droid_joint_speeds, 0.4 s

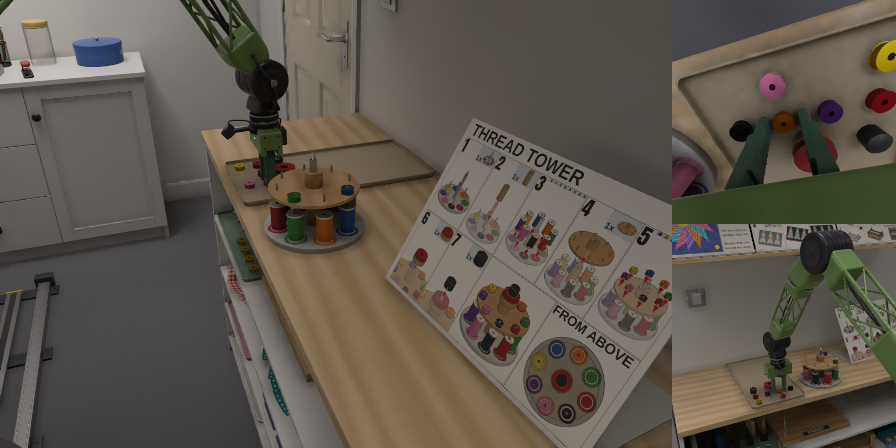R joints -11 45 103 0 32 13, 849 154 827, 0 0 -100, 4 100 0, 36. Torso joints 597. Base. Camera 535 -995 1369, 34 81 -48, 92 -39 0

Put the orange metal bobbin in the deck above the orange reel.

[0.00, 0.00, 0.00, 0.00, 0.00, 0.02, 1.00, 0.000, 0.000, 0.000, 0.000]
